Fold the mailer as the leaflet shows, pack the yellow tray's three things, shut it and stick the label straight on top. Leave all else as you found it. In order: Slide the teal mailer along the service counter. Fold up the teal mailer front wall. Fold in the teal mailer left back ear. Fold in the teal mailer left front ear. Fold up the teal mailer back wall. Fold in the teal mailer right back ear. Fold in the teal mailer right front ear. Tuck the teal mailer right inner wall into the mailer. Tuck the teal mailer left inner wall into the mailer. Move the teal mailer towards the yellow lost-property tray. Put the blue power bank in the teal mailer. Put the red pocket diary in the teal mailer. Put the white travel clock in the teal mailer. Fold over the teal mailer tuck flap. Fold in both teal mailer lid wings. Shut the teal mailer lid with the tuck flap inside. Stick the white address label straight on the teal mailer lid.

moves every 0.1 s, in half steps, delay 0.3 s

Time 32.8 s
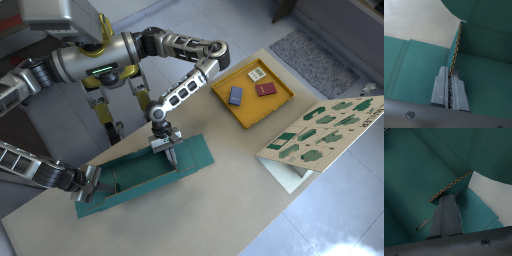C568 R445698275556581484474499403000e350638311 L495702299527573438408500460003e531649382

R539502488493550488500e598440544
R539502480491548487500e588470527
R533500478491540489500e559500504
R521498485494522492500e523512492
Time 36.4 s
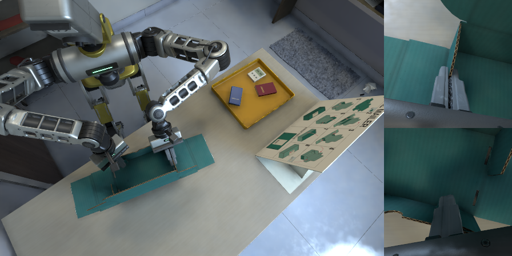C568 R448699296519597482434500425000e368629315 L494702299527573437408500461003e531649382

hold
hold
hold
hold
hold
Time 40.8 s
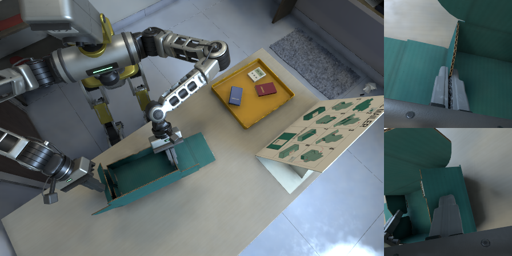C568 R440680272554580473418544463000e344632317 L495702299528573438409500458003e531649382

R514510496500496500540
R527520493500492500540
R528522497497494503540
R523524507496498507500
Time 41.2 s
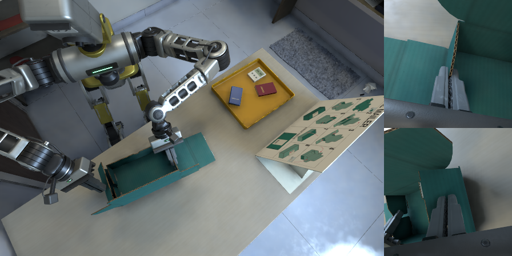C568 R440681272555579473418544463018e344632317 L495702299528573438409500458003e531649382

R520526510496500507500
R518530509495502509500
R517534507494500513500
R515534506493500517500
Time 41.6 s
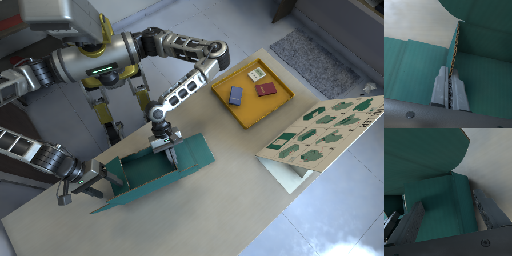C568 R446686272553581474418541459074e350633315 L495701299528573438409500459003e531649382

R509534505490500520500e538496496
R505532504488500521491e537502494
R502532501489500524500
R496528499488500526488
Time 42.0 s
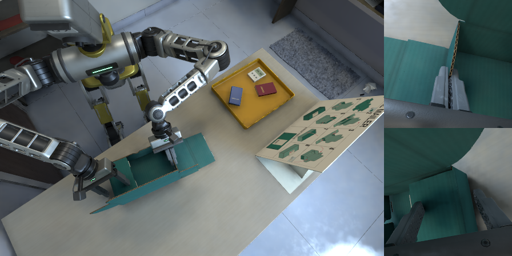C568 R449693274544584469414530458074e358630315 L495702299528573438409500459003e531649382

R493524496488500526500e535498500
R489522495488500526490e531508494
R487520494489500524500
R488516492490500520493
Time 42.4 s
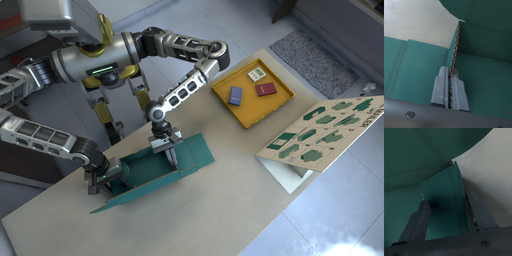C568 R449699274529588461411510456053e366629315 L495702299528573438409500459003e531649382

R490516493491500518500
R491514493491500516473e521506498
R493510496495500511500
R495510496498500506500
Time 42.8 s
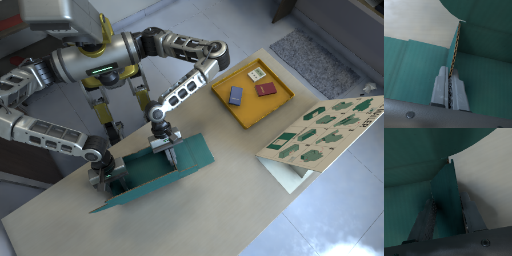C568 R447702273514588454411492456036e372630315 L495702299528573438409500459003e531649382

R496508499504502493500
R498508499509502484500
R502508501507500490500
hold
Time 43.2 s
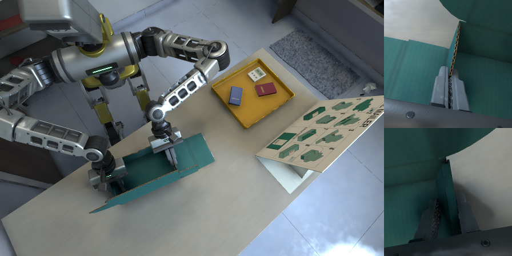C568 R446703272517588455411494456017e370631313 L495702299528573438409500459003e531649382

hold
R503522503502498501497
R503536503
R505550504
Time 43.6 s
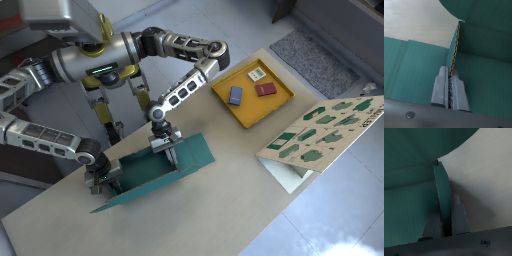C568 R445703272520588457410499456010e368632313 L495702299528573438409500459003e531649382

R503562503e507528483
R503564503e505530483
Re506528485
R503562505508496502500
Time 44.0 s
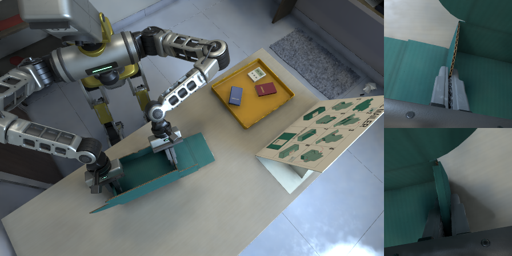C568 R445703272521587455410499457010e368632312 L495701299528573438409500459003e531649382

hold
hold
R501532502504498501495 L499500496500502500524
R501508502502500499500 L498494499
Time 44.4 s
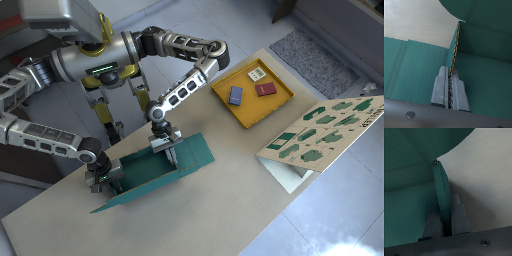C568 R445703272521586454409499458010e368633312 L495702299528573438409500459003e531649382

R501502502501500498500 L487466525
L480436557e503460534
L490432572
L509448577500500500474
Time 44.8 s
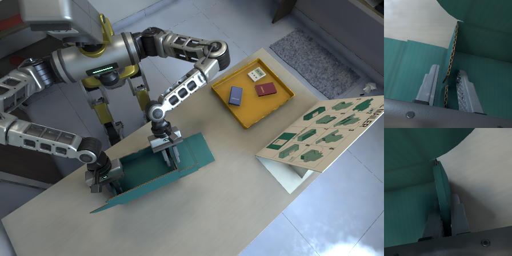C568 R445703272521586454409500458009e367633312 L494700300528573438409500459027e531649382

L539476582502498501500
R500500500501500498500 L562502582504498501500
R499500498505500491500 L566526583510498503500
R495500496509500482500 L559544579511496505500
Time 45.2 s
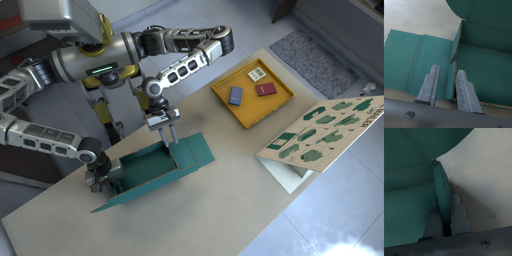C568 R446703272521586454409500458009e367633312 L494687316528573437409500460009e534643393

R495500496511500476500 L546556557
R495500496510500478500 L539564532501498498500
R496500499506500487500 L534562497493498494500e507532525
L530550467485500494500e503520503
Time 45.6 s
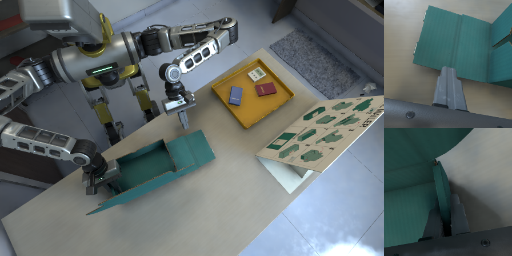C568 R445703272531586459410512458009e360636311 L508695334527577442409499458000e543656418

R502500501501500498500 L532532447481500493500e502514484
R502500501500500500500 L530512440481500495500e500504477
R500500500498500506500 L513484456481500515500e500506506
R502500501495500511500 L493456479480500540500
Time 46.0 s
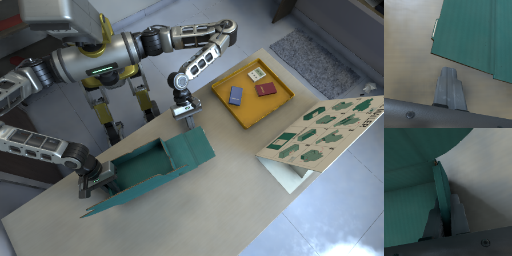C568 R444703272536585461411519458009e357637310 L514705330530571436409500457000e544661421

R506500502492498514500 L473436486480500548500
R504502501491498516500 L456430479482502547500
R501502502491498518500 L446436472488502542500
R503502503491498516500 L442444469495504534500
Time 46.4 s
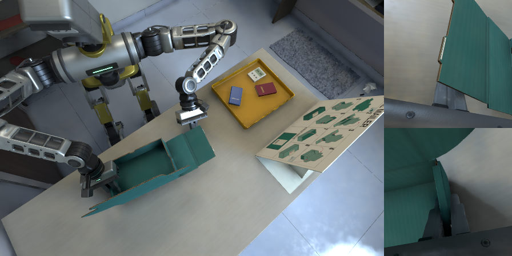C568 R445703272532586459410514459009e359636311 L515700323518565426412478458000e544663423

R502502501495498511500 L450456455508510523500
L461464439521514514500e486446419
L478472423531516507500e475440399
L491476421537518502500
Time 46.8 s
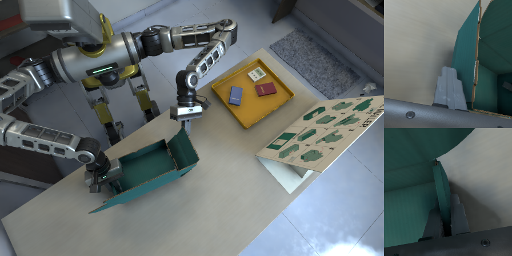C568 R446703272522586455410501457009e366634312 L504687316498563422421451463000e543660421

L496488449524514503500
hold
L504500499500500500500
hold
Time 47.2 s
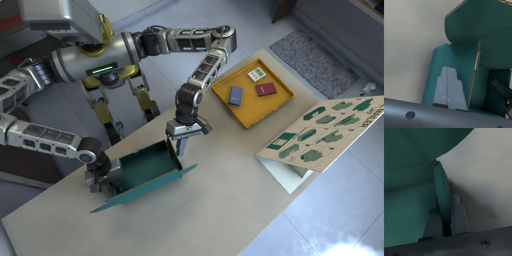C568 R445703272521586454409500458009e367633312 L499681300485579441419456462000e537648397

L500500500
L498502499500498500540
L493508496500498500540
L484516491500500500540
